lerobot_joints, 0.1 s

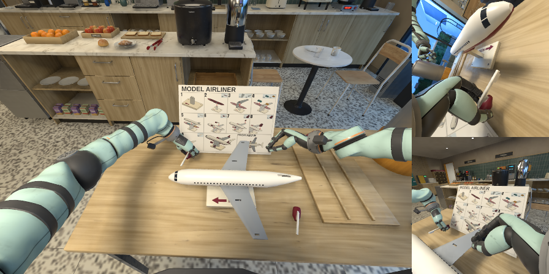R joints 87 81 -111 107 21 13 120, 481 -211 201, -10 74 -67, 99 14 0, 0, tips 12 34 104, 19 41 105, 4 41 105. L joints 65 24 -59 43 130 -77 -82, 569 69 61, 23 -11 -97, 40 92 -1, 21, tips 13 -21 105, 17 -55 105, 3 -55 105. Torso joints 319. Base. Head 0 42. Camera 106 -1 631, 70 0 -71, 0 -100 0
{"right_j1.pos": 86.5, "right_j2.pos": 80.7, "right_j3.pos": -111.5, "right_j4.pos": 107.2, "right_j5.pos": 21.2, "right_j6.pos": 12.8, "right_j7.pos": 119.6, "right_grip.pos": 0, "right_thumb_x.pos": 11.7, "right_thumb_y.pos": 34.0, "right_thumb_z.pos": 103.8, "right_index_x.pos": 18.8, "right_index_y.pos": 40.6, "right_index_z.pos": 105.0, "right_middle_x.pos": 3.9, "right_middle_y.pos": 40.9, "right_middle_z.pos": 104.7, "left_j1.pos": 65.1, "left_j2.pos": 24.0, "left_j3.pos": -59.4, "left_j4.pos": 42.7, "left_j5.pos": 129.7, "left_j6.pos": -77.2, "left_j7.pos": -81.9, "left_grip.pos": 26, "left_thumb_x.pos": 13.2, "left_thumb_y.pos": -21.3, "left_thumb_z.pos": 104.5, "left_index_x.pos": 17.5, "left_index_y.pos": -54.8, "left_index_z.pos": 105.3, "left_middle_x.pos": 2.9, "left_middle_y.pos": -54.5, "left_middle_z.pos": 105.5, "t1.pos": 319.2, "forward.pos": 0.0, "left.pos": 0.0, "turn_left.pos": 0.0, "pan.pos": 0.0, "tilt.pos": 42.0}

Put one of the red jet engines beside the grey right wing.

{"right_j1.pos": 86.4, "right_j2.pos": 80.7, "right_j3.pos": -111.4, "right_j4.pos": 107.1, "right_j5.pos": 21.2, "right_j6.pos": 12.7, "right_j7.pos": 119.5, "right_grip.pos": 0, "right_thumb_x.pos": 11.7, "right_thumb_y.pos": 36.7, "right_thumb_z.pos": 102.8, "right_index_x.pos": 19.0, "right_index_y.pos": 41.3, "right_index_z.pos": 104.8, "right_middle_x.pos": 3.9, "right_middle_y.pos": 40.4, "right_middle_z.pos": 104.5, "left_j1.pos": 65.9, "left_j2.pos": 26.0, "left_j3.pos": -60.2, "left_j4.pos": 45.9, "left_j5.pos": 130.7, "left_j6.pos": -77.5, "left_j7.pos": -79.6, "left_grip.pos": 8, "left_thumb_x.pos": 14.0, "left_thumb_y.pos": -34.1, "left_thumb_z.pos": 100.8, "left_index_x.pos": 17.0, "left_index_y.pos": -46.3, "left_index_z.pos": 103.2, "left_middle_x.pos": 3.2, "left_middle_y.pos": -49.5, "left_middle_z.pos": 103.9, "t1.pos": 319.6, "forward.pos": 0.0, "left.pos": -0.1, "turn_left.pos": 0.0, "pan.pos": 0.0, "tilt.pos": 42.0}
